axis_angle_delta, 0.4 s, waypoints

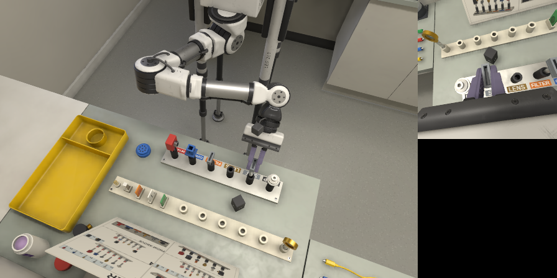R 667 236 142, 70 -1 -72, 0 -100 1, 13. Base. Camera 1035 245 903, -47 -19 -86, -36 93 -1

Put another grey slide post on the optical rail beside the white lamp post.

position: 0.0 0.2 -1.1; rotation: -0.11 0.75 0.65 0.7; gripper: 0.0
base: 0.0 0.0 0.0
